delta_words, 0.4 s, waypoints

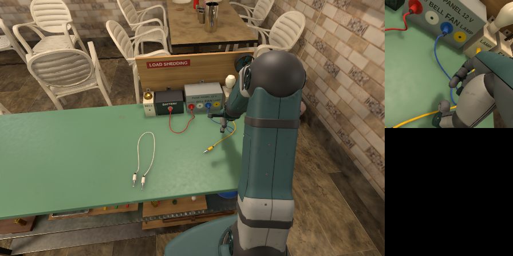R 143 691 611, -7 99 -11, 13 12 98, 15, tips 17 26 106, 17 68 108, 6 44 74. Base. Head -15 49. Camera 769, 0 75 66, 100 0 0

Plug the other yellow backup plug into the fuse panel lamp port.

R left 29 down 16 near 42 tipaway 3 ccw 27 tipright 14 open 1t500499500i500500500m500500499 B500500500
